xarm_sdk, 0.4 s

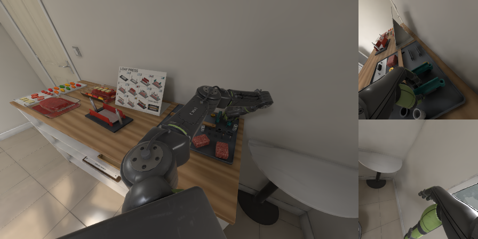R 281 -286 365, 0 0 -100, 100 0 0, 96, tips 15 -12 123, 21 106 124, 4 106 125, -13 107 122, -28 104 102. L 533 532 54, 14 15 -98, 70 -71 -1, 11, tips 15 -33 124, 24 -59 125, 7 -59 125, -10 -40 65, -21 -39 59. Base. Head 71 37. Camera 50 83 500, 26 75 -61, 94 -33 0
right.set_servo_cartesian([281.2, -286.3, 364.7, -179.9, 0.1, 90.0])
right.set_gripper_position(850)
right.move_thumb(15.0, -12.0, 123.1)
right.move_index(21.1, 105.6, 124.2)
right.move_middle(4.0, 106.3, 125.3)
right.move_ring(-12.5, 106.7, 121.6)
right.move_little(-28.1, 104.4, 102.2)
left.set_servo_cartesian([533.3, 532.0, 53.8, -179.6, -12.0, 44.4])
left.set_gripper_position(94)
left.move_thumb(15.3, -33.2, 124.5)
left.move_index(24.0, -58.9, 125.3)
left.move_middle(6.5, -58.8, 125.4)
left.move_ring(-9.9, -40.1, 65.0)
left.move_little(-21.4, -39.1, 58.7)
base.move(0.0, 0.0, 0.0)
head.move(70.9, 37.2)

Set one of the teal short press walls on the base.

right.set_servo_cartesian([281.8, -286.4, 364.5, -179.9, 0.0, 90.0])
right.move_thumb(14.9, -12.0, 123.1)
left.set_servo_cartesian([525.2, 534.3, 97.9, -179.3, -12.2, 40.4])
left.set_gripper_position(0)
left.move_thumb(17.2, -50.7, 118.3)
left.move_index(22.1, -50.6, 122.2)
left.move_middle(5.5, -50.3, 121.5)
left.move_ring(-9.9, -40.1, 60.9)
left.move_little(-20.1, -39.4, 54.5)
base.move(0.0, 0.1, 0.0)
